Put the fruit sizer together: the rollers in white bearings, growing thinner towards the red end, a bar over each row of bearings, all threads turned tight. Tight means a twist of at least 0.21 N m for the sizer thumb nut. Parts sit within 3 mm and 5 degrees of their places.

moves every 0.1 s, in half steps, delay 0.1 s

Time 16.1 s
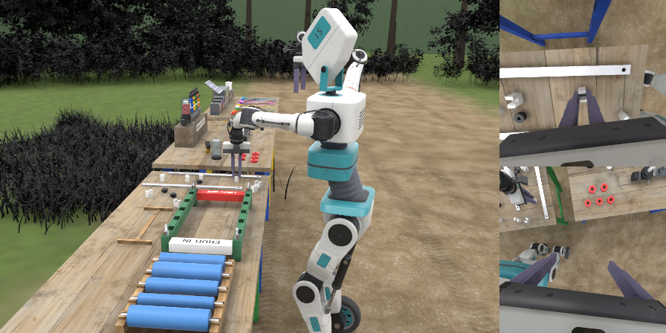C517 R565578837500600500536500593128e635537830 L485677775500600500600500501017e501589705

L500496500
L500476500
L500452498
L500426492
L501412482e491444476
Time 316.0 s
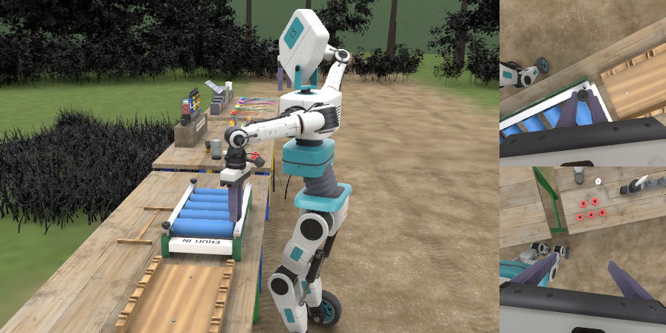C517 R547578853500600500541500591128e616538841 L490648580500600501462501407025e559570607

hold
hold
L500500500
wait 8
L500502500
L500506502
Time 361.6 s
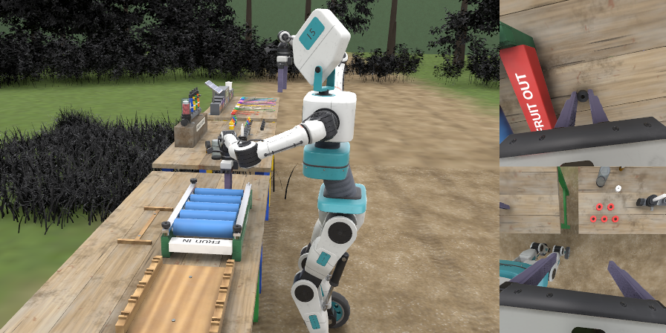C517 R542578838500600500522500597128e612538840 L478680716500600500512500599027e499611644

L502424498500498500500
L504406496500494500500e490454496
L512402486500486498500e494452488
L517408477500476498500e499456480
L523428473500468500500e503470480
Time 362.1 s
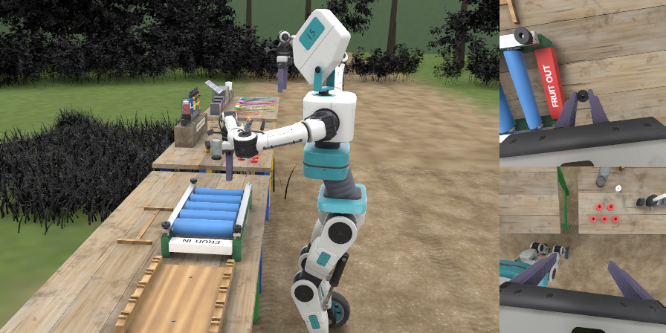C517 R542578838500600500522500597128e612538840 L479656714500600500504500600027e497601642

L525450471498464500500e507472472
L527468469500464498500e511466466
L527480469500464498500e513476466
L527490469500464498500e513490472
L527496469500464498500
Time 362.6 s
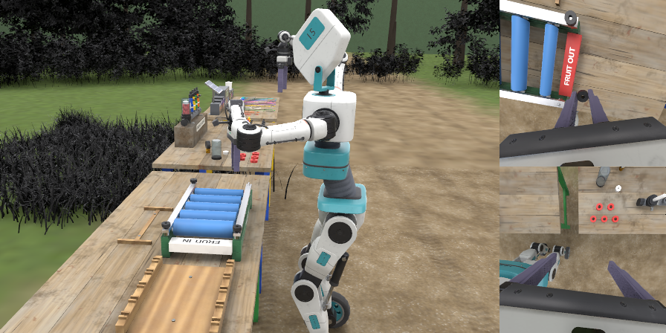C517 R542578838500600500522500597128e612537840 L486645706500600500474499596027e499593634

L527500467500464500500
L527500469498464500500
L527502469498464498500
L525504469500464498500
L525506469500464500500
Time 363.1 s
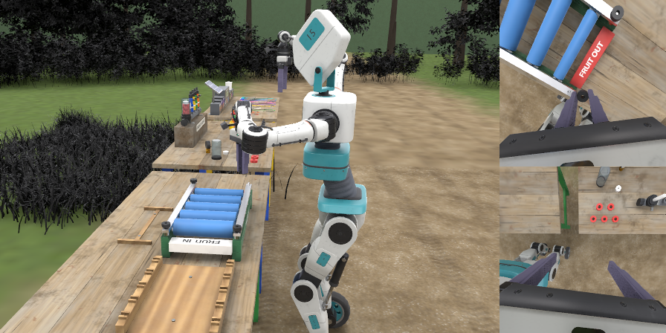C517 R542578838500600500522500597128e612538840 L493645698500600500442500581027e504593625

L525508471500468500500
L521510477500472500500
L515512481500478498500
L510514488500486498500
L508516492500492500500
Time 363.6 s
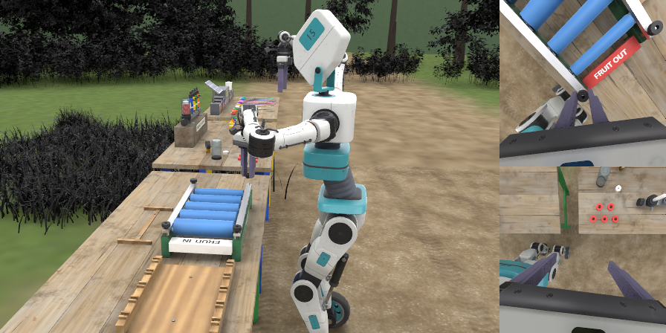C517 R542578838500600500522500597128e612538840 L499648690500600500420500560027e510594617

hold
L500502500500498500500
hold
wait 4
L500502500
L500508498
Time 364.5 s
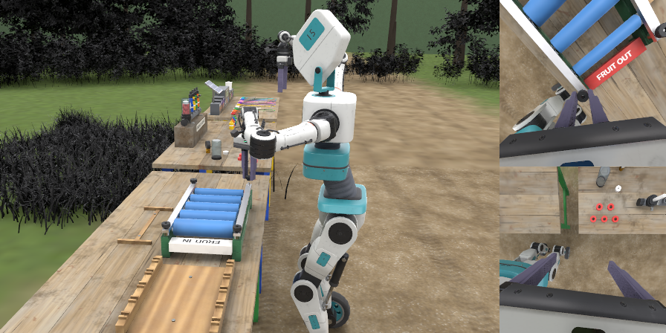C517 R542578838500600500522500597128e612538840 L500650690500600500418500558027e511594616

L500512498
L500512498
L500510500
L500510500
L500512500
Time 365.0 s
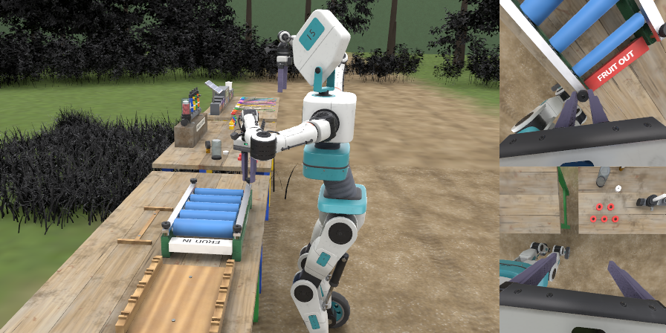C517 R542578838500600500522500597128e612538840 L500652689500600500418500558027e511596616

L500510500
L500506500
hold
hold
L500502500500526500500
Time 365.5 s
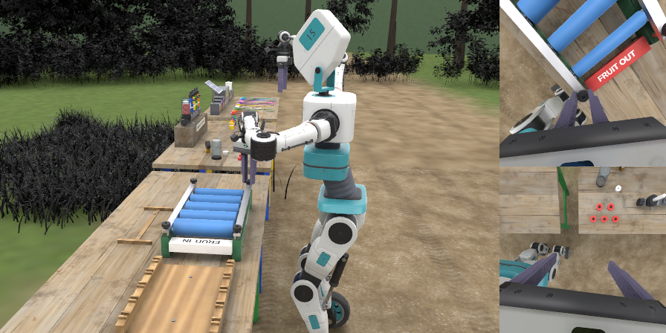C517 R542578838500600500522500597128e612538840 L500654689500600500418500558027e511596616

L500502500500554500500
L500502500500578500500e500494500
L500502500500596500500
L500502500500604500500
L500502500500604500500
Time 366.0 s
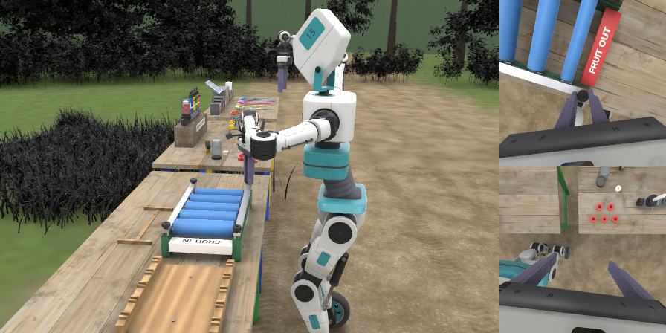C517 R542578838500600500522500597128e612538840 L500654689500600500471500596027e511596616

L500502500500604500500
L500502500500604500500
L500502500500602500500e500496500
L500502500500602500500
L500502498500604500500
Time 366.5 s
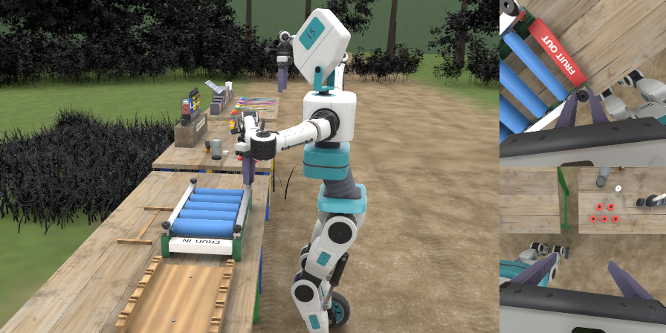C517 R542578838500600500522500597128e612537840 L500654689500600500564500577027e511596616

L500502498500604500500
L500502498500604500500
L500502498500604500500
L500502498500604500500e502494496
L500502498500604500500
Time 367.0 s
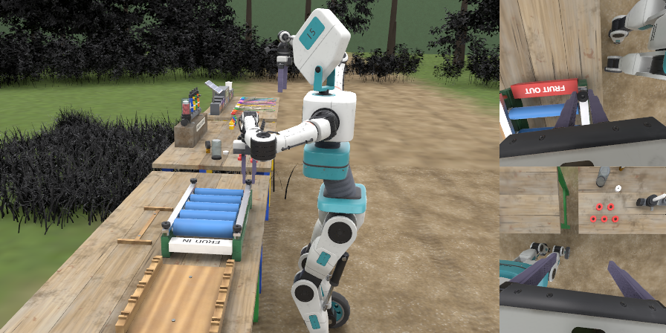C517 R542578838500600500522500597128e612537840 L500654689500600500599500488027e511596616

L500502498500604500500
L500502498500604500500
L500502498500604500500
L500502498500604500500
L500502498500602500500e500498502
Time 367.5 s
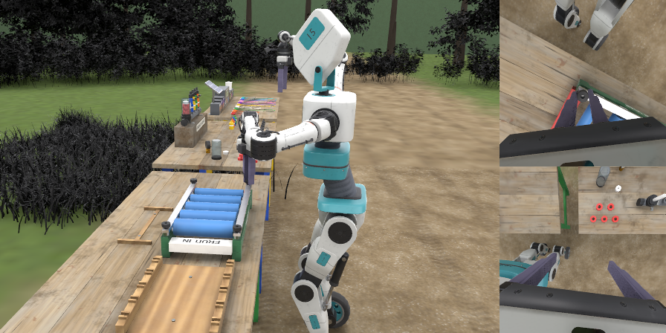C517 R542578838500600500522500597128e612538840 L500654689500600500544500410027e512596615

L500502500500602500500
L500502500500604500500
L500502498500604500500
L500502498500604500500e502496498
L500502500500600500500
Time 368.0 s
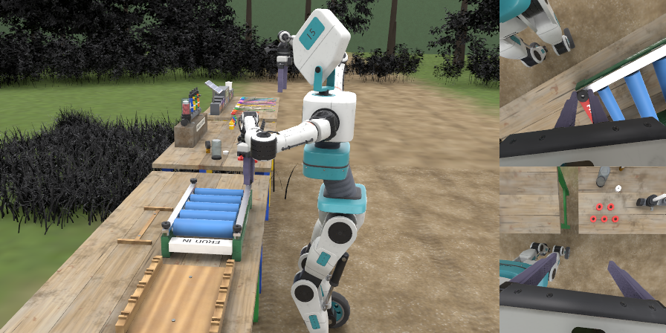C517 R542578838500600500522500597128e612538840 L500654689500600500457500409027e512596615

L500502500500586500500
L500502500500564500500
L500502500500536500500
hold
hold
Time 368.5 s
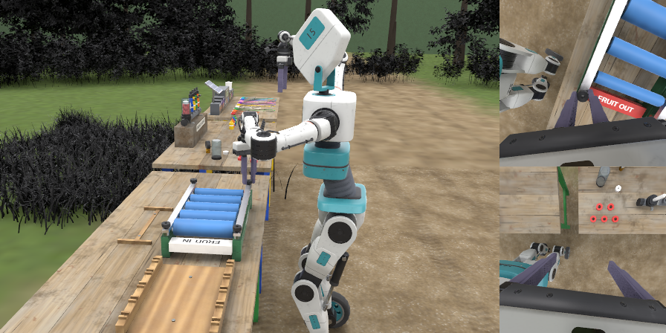C517 R542578838500600500522500597128e612537841 L500654689500600500409500458027e512595615

L500502500500500500511
hold
hold
L500502500500498500500
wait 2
L500500500500496500500
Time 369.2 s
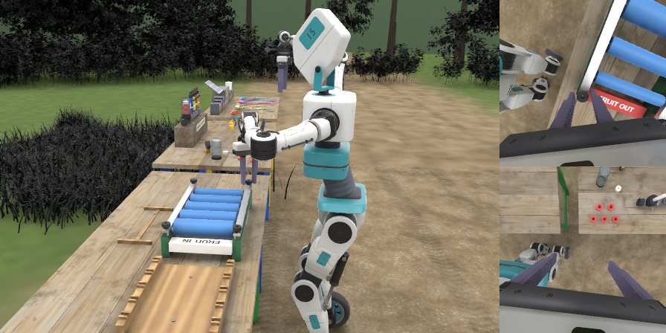C517 R542578838500600500522500597128e612537841 L500655689500600500409500458038e512596615

L500500500500474500500
L500500500500446500500
L500500500500418500500e500492498
L500500500500400500500
L500498500500394500500
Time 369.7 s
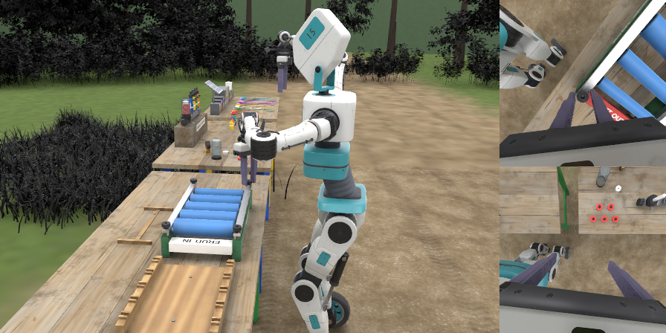C517 R542578838500600500522500597128e612538840 L500655689500600500425500434038e512595615

L500500500500392500500
L500500500500390500500
L500500500500390500500
L500500500500392500500
L500500500500392500500e498494504
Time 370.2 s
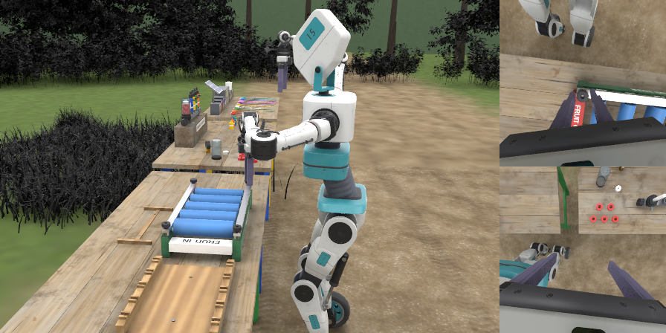C517 R542578838500600500522500597128e612538840 L500654689500600500529500404038e512596615

L500500500500390500500
L500500500500390500500
L500500500500392498500
L500500500500392498500
L500500500500390500500
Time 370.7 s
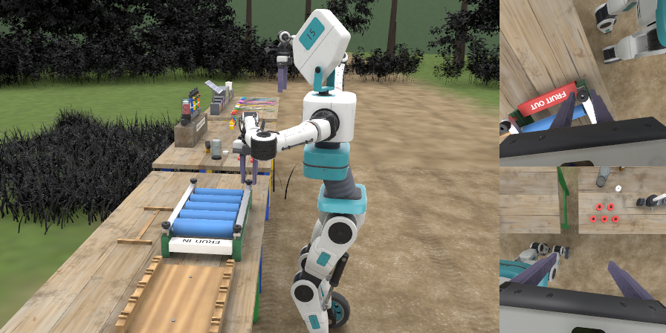C517 R542578838500600500522500597128e612538840 L500654689500600500597500476038e512596615

L500500500500390500500
L500500500500392500500e500498500
L500500500500392500500
L500500500500392500500
L500502500500390498500
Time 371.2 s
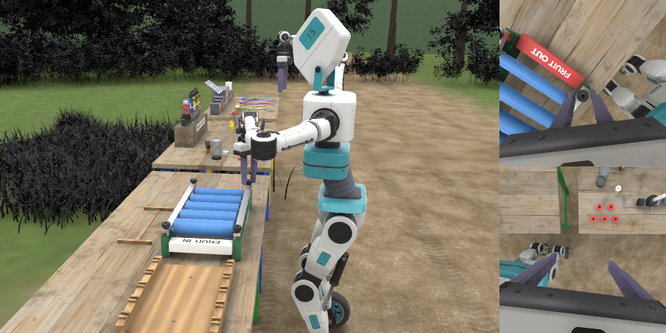C517 R542578838500600500522500597128e612537840 L500654689500600500576500565038e512596615

L500500500500390500500e500498498
L500500500500392500500
L500500500500392500500
L500500500500390500500
L500500500500390500500e500496498
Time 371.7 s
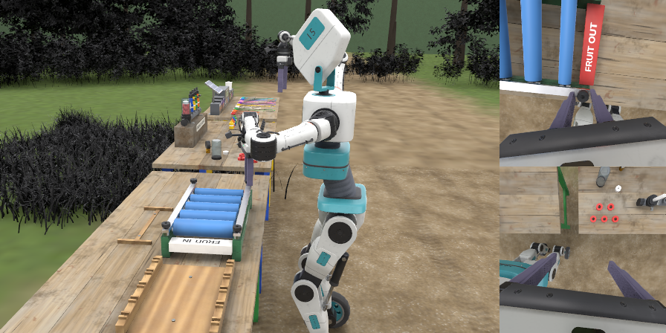C517 R542578838500600500522500597128e612537840 L500655689500600500483500598038e512596616

L500500500500394500500
L500500500500412500500
L500500500502434500500
L500500500502462500500
L500500500500488500500
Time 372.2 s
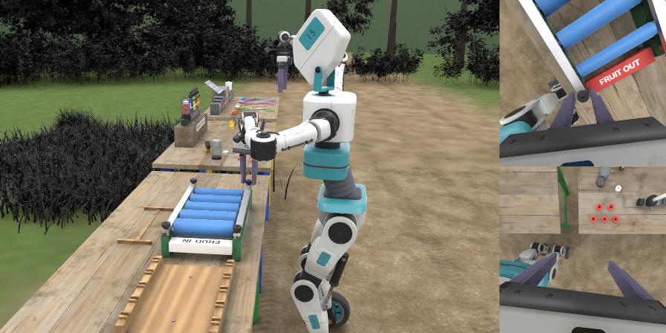C517 R542578838500600500522500597128e612538840 L500655689500600500408500539038e512596616

hold
L500500500500500500463
hold
hold
hold
hold
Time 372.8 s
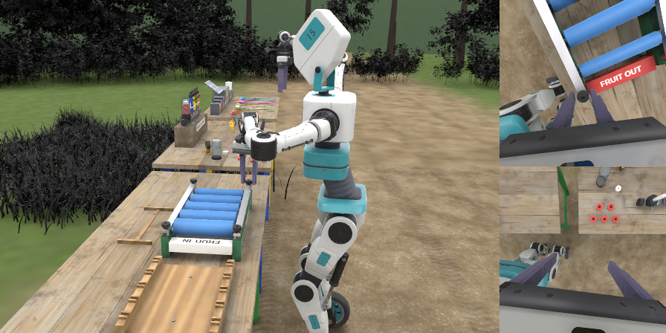C517 R542578838500600500522500597128e612538840 L500655689500600500406500534030e512597615

hold
L500500500500506500500
L500500500500528500500
L500500500500554500500
L502500500500580500500
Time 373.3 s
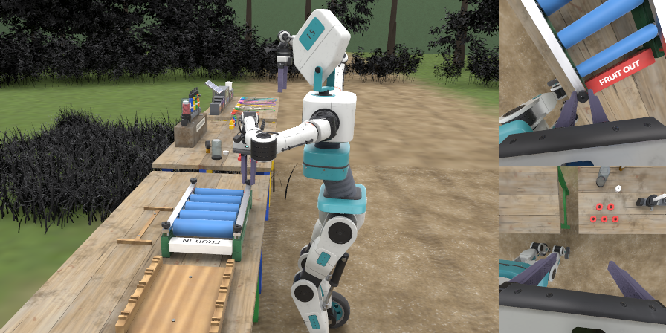C517 R542578838500600500522500597128e612538840 L500655689500600500412500548027e512597615

L502500500500598500500e500496500
L502500500500608500500
L502500500500610500500
L502500500500608500500
L502500500500608500500e500492498
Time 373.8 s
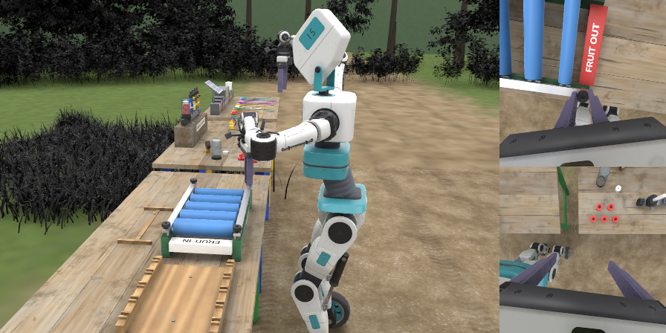C517 R542578838500600500522500597128e612538840 L500655689500600500489500599027e512596616

L502500500500610500500
L502500498500610500500
L502500498500608500500
L502500498500608500500
L502500498500610500500
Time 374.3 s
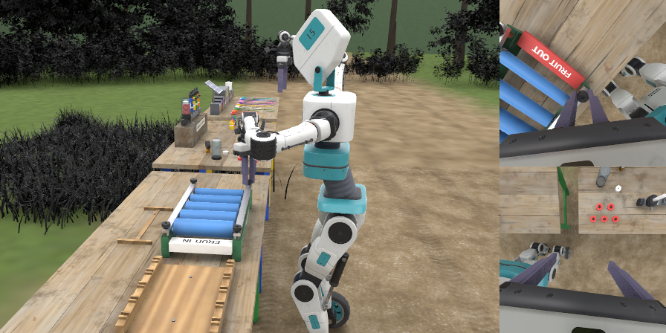C517 R542578838500600500522500597128e612538840 L500655690500600500580500560027e511596616

L502500498500610500500
L500500498500608500500e502494496
L500500498500608500500
L500500498500608500500
L500500498500610500500
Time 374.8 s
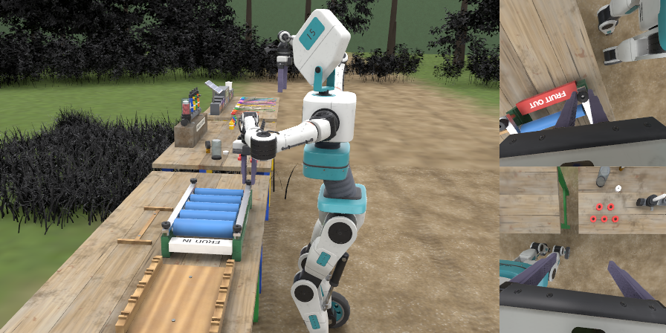C517 R542578838500600500522500597128e612538840 L500655690500600500592500461027e512596616

L500500498500610500500
L500500498500608500500
L500500498500608500500e500496502
L500500498500610500500
L498500498500610500500
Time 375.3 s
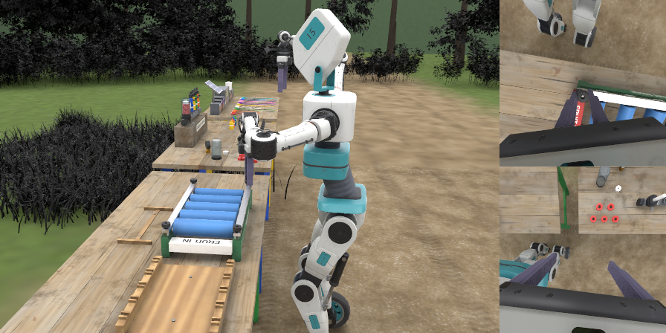C517 R542578838500600500522500597128e612537840 L500655689500600500512500401027e512596615

L498500498500608500500
L498500500500608500500e498496502
L498500500500606502500
L500500500500590502500
L500500500500568500500
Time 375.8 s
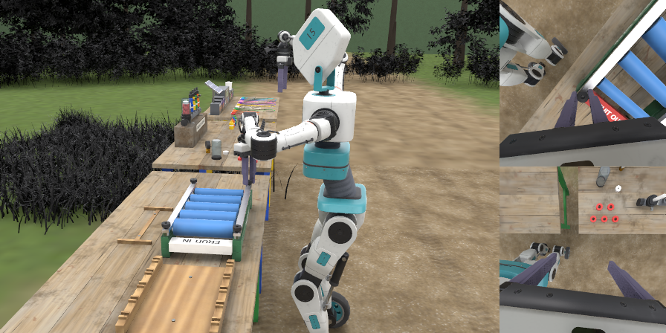C517 R542578838500600500522500597128e612537840 L500655689500600500422500437027e512595615

L500500500500538500500
hold
hold
L500500500500500500511
hold
hold
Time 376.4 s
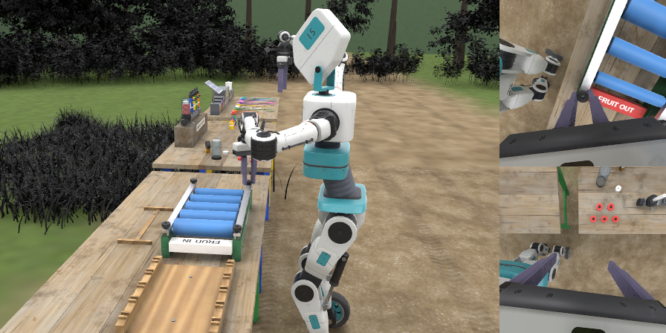C517 R542578838500600500522500597128e612537840 L500655689500600500409500458027e512596615

hold
L500500500500494500500
L500500500500472500500
L500500500500446500500
L500500500500420500500e500496500
